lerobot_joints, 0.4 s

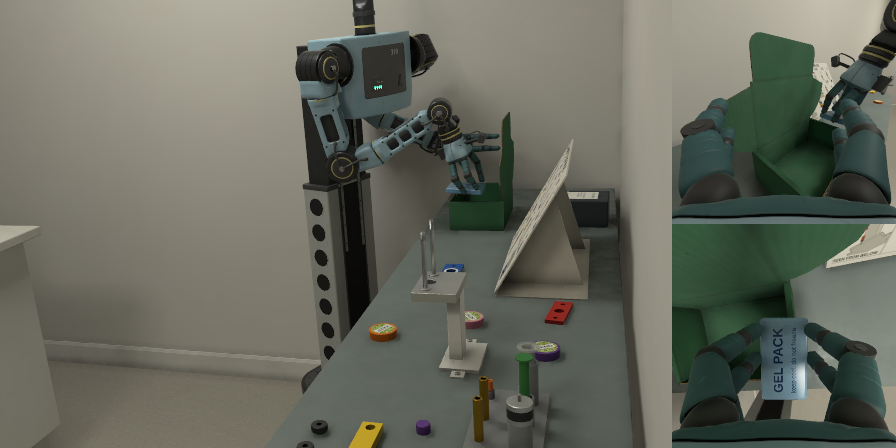R joints 0 -7 -33 117 -4 -100 106, 393 2 134, 28 22 -93, 27 -95 -14, 42, tips 19 -29 131, 19 29 131, -19 33 131, -19 -33 131. L joints -63 -11 18 127 129 -55 -35, 284 213 197, 91 -41 9, -41 -91 0, 112, tips 19 66 131, 19 -66 131, -19 -66 131, -19 66 131. Torso joints 790. Base. Camera 1490 -1732 610, -66 70 -27, 74 66 -8
{"right_j1.pos": 0.0, "right_j2.pos": -7.2, "right_j3.pos": -33.3, "right_j4.pos": 117.2, "right_j5.pos": -4.3, "right_j6.pos": -100.1, "right_j7.pos": 106.1, "right_grip.pos": 37, "right_thumb_x.pos": 18.6, "right_thumb_y.pos": -29.1, "right_thumb_z.pos": 131.0, "right_index_x.pos": 18.6, "right_index_y.pos": 28.7, "right_index_z.pos": 130.8, "right_middle_x.pos": -18.6, "right_middle_y.pos": 33.2, "right_middle_z.pos": 131.4, "right_ring_x.pos": -18.6, "right_ring_y.pos": -33.0, "right_ring_z.pos": 131.5, "left_j1.pos": -62.6, "left_j2.pos": -10.8, "left_j3.pos": 18.1, "left_j4.pos": 127.4, "left_j5.pos": 128.8, "left_j6.pos": -54.8, "left_j7.pos": -35.1, "left_grip.pos": 100, "left_thumb_x.pos": 18.6, "left_thumb_y.pos": 66.1, "left_thumb_z.pos": 131.0, "left_index_x.pos": 18.6, "left_index_y.pos": -66.1, "left_index_z.pos": 131.0, "left_middle_x.pos": -18.6, "left_middle_y.pos": -66.1, "left_middle_z.pos": 131.0, "left_ring_x.pos": -18.6, "left_ring_y.pos": 66.2, "left_ring_z.pos": 131.0, "t1.pos": 789.5, "forward.pos": 0.0, "left.pos": 0.0, "turn_left.pos": 0.0}

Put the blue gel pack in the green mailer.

{"right_j1.pos": 6.0, "right_j2.pos": -6.6, "right_j3.pos": -50.6, "right_j4.pos": 105.1, "right_j5.pos": -9.4, "right_j6.pos": -94.1, "right_j7.pos": 115.2, "right_grip.pos": 37, "right_thumb_x.pos": 18.6, "right_thumb_y.pos": -29.3, "right_thumb_z.pos": 131.0, "right_index_x.pos": 18.6, "right_index_y.pos": 29.1, "right_index_z.pos": 130.9, "right_middle_x.pos": -18.6, "right_middle_y.pos": 5.2, "right_middle_z.pos": 123.4, "right_ring_x.pos": -18.6, "right_ring_y.pos": -5.0, "right_ring_z.pos": 123.5, "left_j1.pos": -62.5, "left_j2.pos": -10.8, "left_j3.pos": 18.1, "left_j4.pos": 127.4, "left_j5.pos": 128.7, "left_j6.pos": -54.7, "left_j7.pos": -35.1, "left_grip.pos": 100, "left_thumb_x.pos": 18.6, "left_thumb_y.pos": 66.1, "left_thumb_z.pos": 131.0, "left_index_x.pos": 18.6, "left_index_y.pos": -66.2, "left_index_z.pos": 131.0, "left_middle_x.pos": -18.6, "left_middle_y.pos": -66.2, "left_middle_z.pos": 131.0, "left_ring_x.pos": -18.6, "left_ring_y.pos": 66.2, "left_ring_z.pos": 131.0, "t1.pos": 789.3, "forward.pos": 0.0, "left.pos": 0.0, "turn_left.pos": 0.0}
